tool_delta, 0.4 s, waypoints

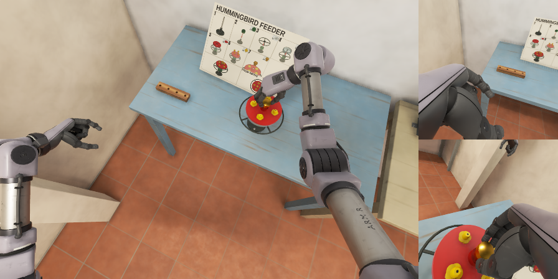R 219 673 413, 0 100 0, -100 0 -7, 26, tips 15 25 124, 22 65 125, 5 65 125, -11 40 63, -27 38 57. L -380 628 252, 62 78 0, 15 -11 -98, 31, tips 15 -15 125, 23 -79 126, 5 -43 74, -11 -40 66, -27 -38 59. Base. Camera 855, 0 93 36, 100 0 0

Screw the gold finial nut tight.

R499500501501500586485t501513497i499492498m500494498r500501495l500500497 L500500500500500500501t500500500i500501500m500500500r500500500l500500500
